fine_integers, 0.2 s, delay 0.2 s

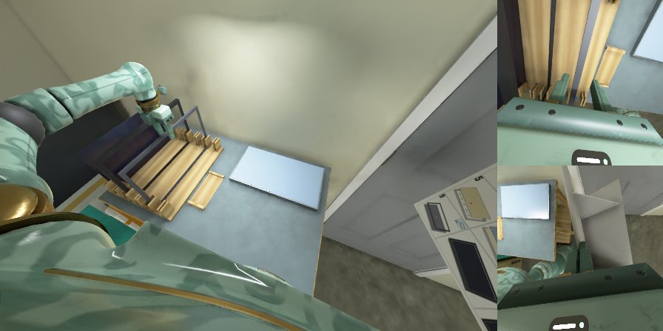R 324 -463 457, 39 19 -90, 26 -96 -9, 3. L 434 517 250, 0 -3 -100, -2 -100 3, 41. Base. Head 22 51. Camera 88 28 679, 58 24 -78, 37 -93 0
32364,-46268,45734,-29096,-3496,-6301,275,43399,51676,25044,31143,-271,48,4111,0,0,0,3840,8917

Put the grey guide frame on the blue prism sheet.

32334,-46272,45821,-29108,-3502,-6316,23,43360,51657,24427,31145,-253,82,4111,6,-10,2,3838,8916
